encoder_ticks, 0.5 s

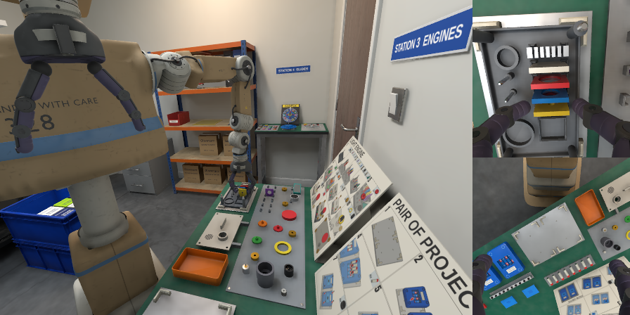R joints 134 -10 -91 85 -84 44 98, 284 10 1228, 0 0 -100, 0 100 0, 126, tips 0 -74 146, 0 74 147. L joints 37 98 -119 113 -8 -17 -59, 33 526 821, 0 0 -100, 85 53 0, 45, tips 0 31 146, 0 -31 146. Torso joints 604. Base. Camera 674 -28 1287, -72 60 -34, 66 75 -7
3573,1930,1012,3017,1096,2544,3159,126,0,-74,146,0,74,147,2465,3159,695,3337,1961,1851,1374,45,0,31,146,0,-31,146,604,0,0,2048

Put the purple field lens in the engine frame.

3573,1930,1012,3017,1096,2544,3159,126,0,-74,146,0,74,147,2479,3231,761,3375,1875,1877,1372,46,0,31,146,0,-31,146,604,0,0,2048
